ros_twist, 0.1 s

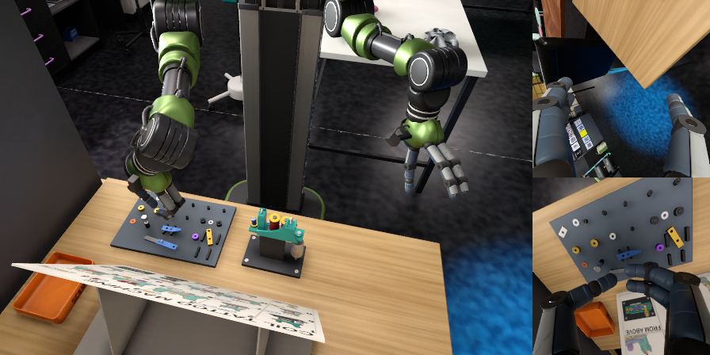R 532 -153 941, -1 -3 -100, 26 96 -3, 9, tips 0 -14 130, 12 12 130, -12 13 131. L 413 404 1009, 61 33 -72, -63 -34 -70, 126, tips 0 75 145, 12 -74 147, -12 -74 147. Base. Camera 952 165 1533, -68 -13 -72, -20 98 1

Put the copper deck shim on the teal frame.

right_twist: {linear: {x: -0.011, y: -0.202, z: -0.085}, angular: {x: 0.03, y: -0.02, z: -1.24}}
right_gripper: {position: 0.009}
right_thumb: {thumb_x: 0.000, thumb_y: 0.000, thumb_z: 0.000}
right_index: {index_x: 0.000, index_y: 0.000, index_z: 0.000}
right_middle: {middle_x: 0.000, middle_y: 0.000, middle_z: 0.000}
left_twist: {linear: {x: 0.000, y: 0.000, z: 0.000}, angular: {x: 0.00, y: 0.00, z: 0.00}}
left_gripper: {position: 0.126}
left_thumb: {thumb_x: 0.000, thumb_y: 0.000, thumb_z: 0.000}
left_index: {index_x: 0.000, index_y: 0.000, index_z: 0.000}
left_middle: {middle_x: 0.000, middle_y: 0.000, middle_z: 0.000}
cmd_vel: {linear: {x: 0.000, y: 0.000}, angular: {z: 0.00}}
